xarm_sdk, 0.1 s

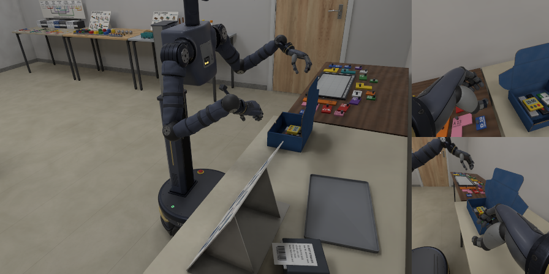R 391 -168 926, -23 49 -84, 67 71 23, 32, tips 15 22 125, 21 70 126, 4 70 126, -12 70 122, -27 72 109. L 531 310 1006, 24 -49 -84, -97 -3 -26, 30, tips 15 -24 124, 21 -69 125, 4 -69 125, -12 -70 122, -27 -72 109. Base. Camera 803 -1411 1543, -40 78 -48, 90 43 -6
right.set_servo_cartesian([390.9, -167.7, 925.8, 165.0, -29.2, 144.0])
right.set_gripper_position(287)
right.move_thumb(14.9, 22.1, 124.7)
right.move_index(21.1, 69.6, 125.8)
right.move_middle(3.9, 69.5, 125.7)
right.move_ring(-12.4, 70.3, 121.8)
right.move_little(-27.3, 72.0, 109.3)
left.set_servo_cartesian([530.7, 309.9, 1005.9, -162.9, -29.0, -96.5])
left.set_gripper_position(267)
left.move_thumb(14.6, -24.0, 123.9)
left.move_index(21.0, -69.2, 125.3)
left.move_middle(4.0, -69.2, 125.1)
left.move_ring(-12.4, -69.7, 121.6)
left.move_little(-27.0, -71.6, 109.0)
base.move(0.0, 0.0, 0.0)

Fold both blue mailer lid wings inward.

right.set_servo_cartesian([424.2, -187.9, 942.3, 161.9, -38.4, 138.7])
right.set_gripper_position(258)
right.move_thumb(14.9, 24.1, 124.7)
right.move_index(21.2, 69.6, 124.8)
right.move_middle(3.9, 68.6, 124.7)
right.move_ring(-12.4, 69.8, 121.8)
right.move_little(-27.3, 72.3, 109.5)
left.set_servo_cartesian([554.7, 281.2, 1005.0, -169.9, -39.2, -96.5])
left.move_thumb(14.8, -24.1, 123.9)
left.move_index(21.0, -69.0, 125.4)
left.move_middle(3.7, -69.0, 124.8)
left.move_ring(-12.4, -70.0, 121.4)
left.move_little(-27.1, -71.7, 109.0)
